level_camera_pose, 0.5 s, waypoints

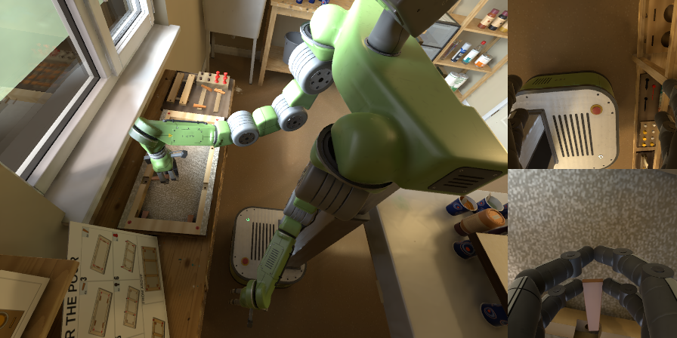R -211 789 482, 13 99 3, 21 0 -98, 0, tips 18 -5 146, 18 8 146, -18 17 147, -18 -17 146. L 132 1064 81, 0 100 0, -99 0 16, 126, tips 18 74 147, 18 -74 147, -18 -74 147, -18 74 147. Base. Camera 1636, 12 82 56, 99 -14 0
R447697371513599503521500402000t500500500i500500500m500500500r500500500 L533766270500600500401500516126t500500500i500500500m500500500r500500500 B500500500

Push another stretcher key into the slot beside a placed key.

R444701343513599503526500403000t500503499i500496498m500495499r500504499
